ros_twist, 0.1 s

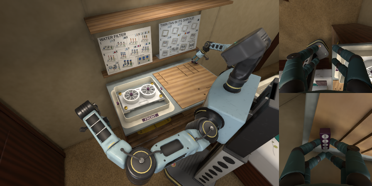R 454 -693 45, 47 -2 -88, 5 100 0, 16, tips 18 -17 130, 19 16 131, -19 6 127, -19 -6 127. L 457 445 179, -9 -15 -99, 86 -50 0, 32, tips 19 24 131, 19 -24 131, -19 -24 131, -19 24 131. Base. Camera 74 566 828, 48 -50 -72, -76 -65 -6

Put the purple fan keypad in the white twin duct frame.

right_twist: {linear: {x: -0.079, y: 0.228, z: 0.039}, angular: {x: -0.04, y: 0.06, z: 0.49}}
right_gripper: {position: 0.002}
right_thumb: {thumb_x: 0.000, thumb_y: 0.000, thumb_z: 0.000}
right_index: {index_x: 0.000, index_y: 0.000, index_z: 0.000}
right_middle: {middle_x: 0.000, middle_y: 0.000, middle_z: 0.000}
right_ring: {ring_x: 0.000, ring_y: 0.000, ring_z: 0.000}
left_twist: {linear: {x: 0.000, y: 0.000, z: 0.000}, angular: {x: 0.00, y: 0.00, z: 0.00}}
left_gripper: {position: 0.032}
left_thumb: {thumb_x: 0.000, thumb_y: 0.000, thumb_z: 0.000}
left_index: {index_x: 0.000, index_y: 0.000, index_z: 0.000}
left_middle: {middle_x: 0.000, middle_y: 0.000, middle_z: 0.000}
left_ring: {ring_x: 0.000, ring_y: 0.000, ring_z: 0.000}
cmd_vel: {linear: {x: 0.000, y: 0.000}, angular: {z: 0.00}}
